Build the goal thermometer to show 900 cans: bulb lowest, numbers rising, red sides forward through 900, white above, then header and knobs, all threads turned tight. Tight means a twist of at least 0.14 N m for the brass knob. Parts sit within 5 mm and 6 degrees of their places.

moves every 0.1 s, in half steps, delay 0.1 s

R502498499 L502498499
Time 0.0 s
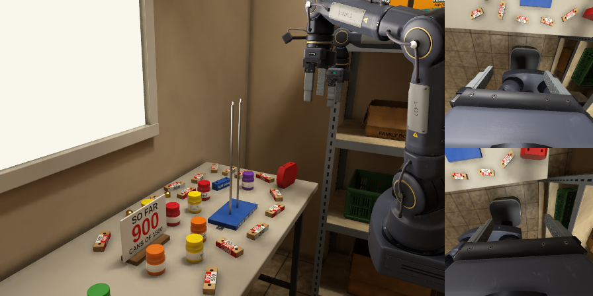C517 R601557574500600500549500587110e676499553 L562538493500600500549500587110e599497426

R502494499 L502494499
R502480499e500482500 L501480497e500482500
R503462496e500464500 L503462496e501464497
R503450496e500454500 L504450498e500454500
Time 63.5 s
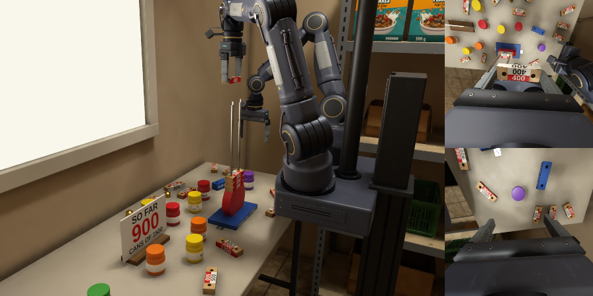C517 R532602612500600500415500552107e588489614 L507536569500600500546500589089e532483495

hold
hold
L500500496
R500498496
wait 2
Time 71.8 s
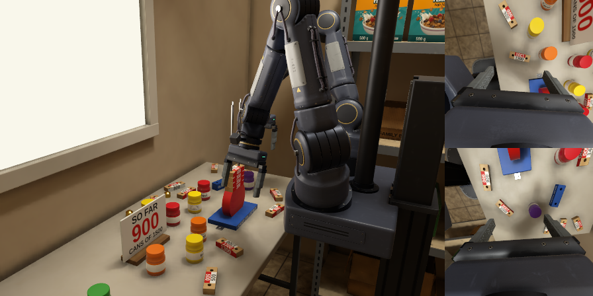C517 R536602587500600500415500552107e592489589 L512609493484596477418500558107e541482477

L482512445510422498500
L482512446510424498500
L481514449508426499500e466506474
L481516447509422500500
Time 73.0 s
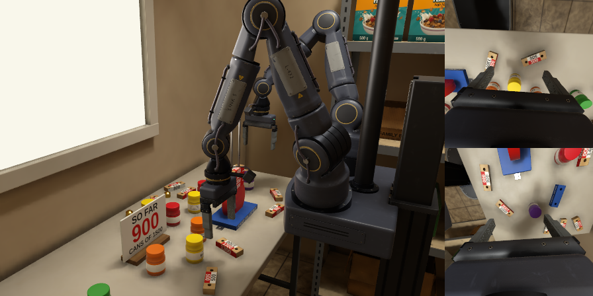C517 R536602587500600500415500552107e592489589 L499621461505600498455500411107e522488464

L474554446502436510500e434540466
L479562453501458506500
L487562466502482504500
L494550483
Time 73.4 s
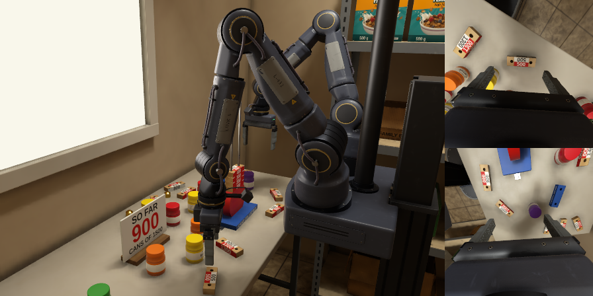C517 R535602586500600500415500552107e592489589 L494633451501600500493500400107e509496459

L499532494
L502514499
hold
hold
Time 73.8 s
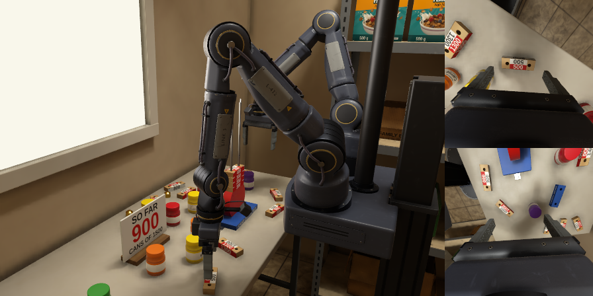C517 R536602587500600500415500552107e592489589 L493640449500600500494500400107e502503453

hold
L502500499
L502508499
L501522502
L501538502
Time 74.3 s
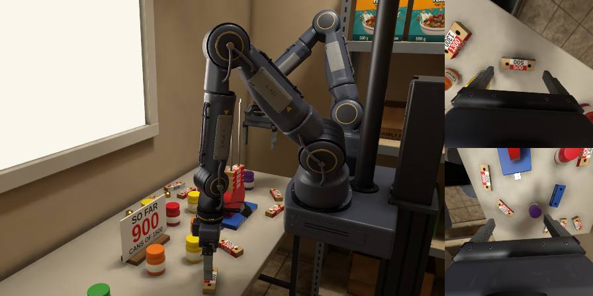C517 R536602587500600500415500552107e592489589 L493641449500600500494500400107e501504453

L503552501
L502552499500500500500
L502540499
L500524500
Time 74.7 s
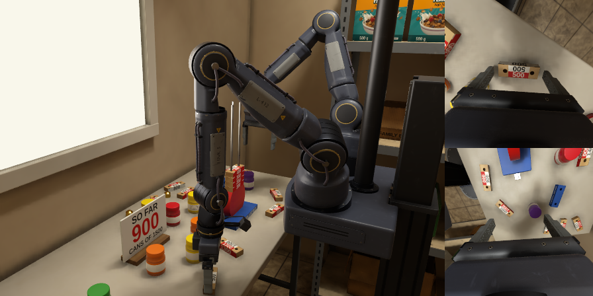C517 R535602586500600500415500552107e592489589 L493651450500600500494500400107e493513449

hold
L503500501
hold
L503498501500500500477
hold
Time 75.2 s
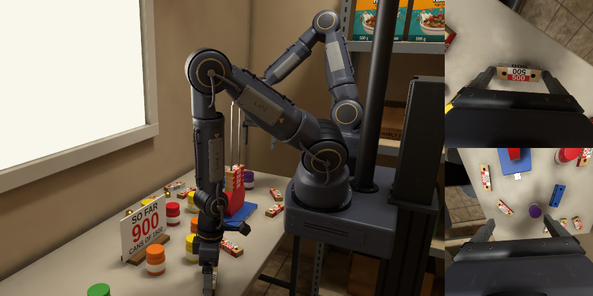C517 R536602586500600500415500552107e592489589 L493653450500600500494500400107e491516448

L502500499
hold
hold
hold
hold
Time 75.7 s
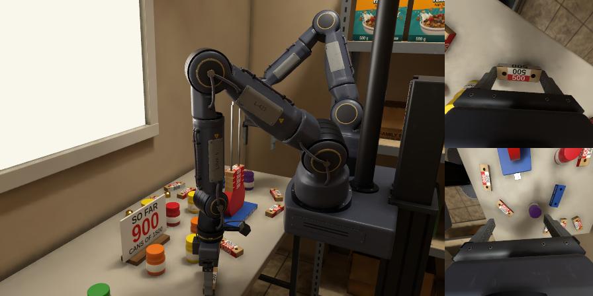C517 R535602586500600500415500552107e592489589 L493653450500600500494500400089e491517448

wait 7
L503498501
hold
hold
hold
R500502511 L501492502
R498508525500502500500 L501480502
R494514545500510500500 L503462501
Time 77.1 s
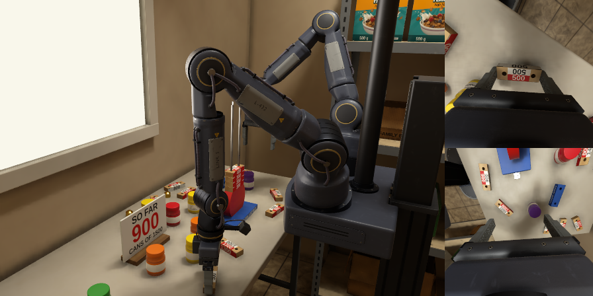C517 R535603588500600500415500552107e592489589 L493652450500600500494500400089e492516449

R489520562500520500500 L503442501
R489524568500542500500 L503418507500508500500
R487526569501564502500 L505398515500518500500
R488524567501574502500 L506392524500540500500e600412547
